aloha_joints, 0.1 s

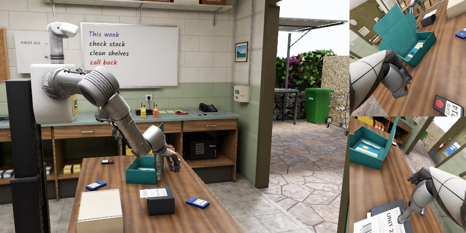R joints 63 82 -110 112 5 -5 71, 531 -323 135, 2 4 -100, 72 70 4, 104, tips 9 -11 133, 25 113 135, 6 113 135, -11 114 131. L joints 57 86 -122 134 -39 -27 102, 358 250 138, 6 -6 -100, -70 70 -8, 0, tips 22 -48 87, 19 -51 134, 6 -47 80, -11 -43 72. Torso joints 867. Base. Camera 281 -1539 619, 23 96 -17, 97 -23 0
[1.004, 1.496, -2.131, 2.334, -0.688, -0.469, 1.781, 0.00, 0.022, -0.048, 0.087, 0.019, -0.051, 0.134, 0.006, -0.047, 0.080, -0.011, -0.043, 0.072, 1.101, 1.424, -1.924, 1.960, 0.085, -0.085, 1.248, 1.00, 0.009, -0.011, 0.133, 0.025, 0.113, 0.135, 0.006, 0.113, 0.135, -0.011, 0.114, 0.131, 0.867, 0.000, 0.000, 0.000]

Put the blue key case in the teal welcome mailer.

[1.003, 1.497, -2.130, 2.334, -0.689, -0.468, 1.782, 0.00, 0.023, -0.047, 0.087, 0.018, -0.053, 0.135, 0.006, -0.047, 0.080, -0.011, -0.043, 0.072, 1.230, 1.351, -2.040, 1.799, 0.175, 0.024, 1.233, 1.00, 0.008, -0.011, 0.133, 0.025, 0.113, 0.135, 0.006, 0.114, 0.135, -0.011, 0.114, 0.131, 0.867, 0.000, 0.000, 0.000]
